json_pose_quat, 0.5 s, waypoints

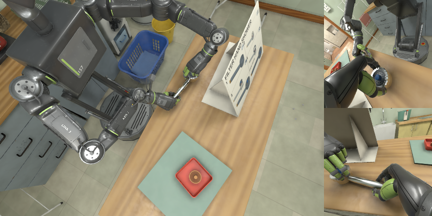R 506 64 14, 19 66 -72, 96 -28 0, 11, tips 15 28 124, 15 62 125, 6 45 63, -10 43 56, -22 42 51. L 546 204 49, 0 -1 -100, 58 82 0, 61, tips 14 -7 124, 24 -83 125, 6 -84 126, -10 -43 56, -22 -41 51. Base. Camera 631 -249 783, -21 27 -94, 92 38 -9
{"right": {"position": [0.506, 0.064, 0.014], "rotation": [0.223, -0.742, -0.557, -0.299], "gripper": 0.011, "thumb": [0.015, 0.028, 0.124], "index": [0.015, 0.062, 0.125], "middle": [0.006, 0.045, 0.063], "ring": [-0.010, 0.043, 0.056], "little": [-0.022, 0.042, 0.051]}, "left": {"position": [0.546, 0.204, 0.049], "rotation": [0.003, 0.303, 0.953, -0.002], "gripper": 0.061, "thumb": [0.014, -0.007, 0.124], "index": [0.024, -0.083, 0.125], "middle": [0.006, -0.084, 0.126], "ring": [-0.010, -0.043, 0.056], "little": [-0.022, -0.041, 0.051]}, "base": [0.000, 0.000, 0.000]}

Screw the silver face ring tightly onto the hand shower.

{"right": {"position": [0.506, 0.063, 0.014], "gripper": 0.000, "thumb": [0.015, 0.039, 0.121], "index": [0.017, 0.052, 0.122]}, "left": {"position": [0.545, 0.205, 0.047], "rotation": [0.001, 0.302, 0.953, -0.002], "gripper": 0.075, "thumb": [0.015, 0.002, 0.124], "index": [0.024, -0.092, 0.125], "middle": [0.006, -0.093, 0.126], "ring": [-0.010, -0.042, 0.058], "little": [-0.021, -0.041, 0.052]}}
